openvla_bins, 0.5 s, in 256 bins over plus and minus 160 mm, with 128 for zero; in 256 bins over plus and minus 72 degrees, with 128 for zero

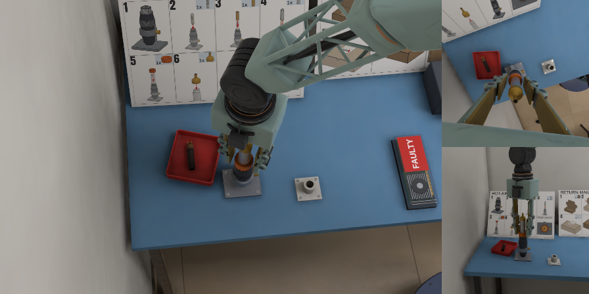R 49 22 1322, -1 42 91, 93 35 -15, 50. Camera 1362, 1 -42 -91

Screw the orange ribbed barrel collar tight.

128 128 128 128 129 130 0
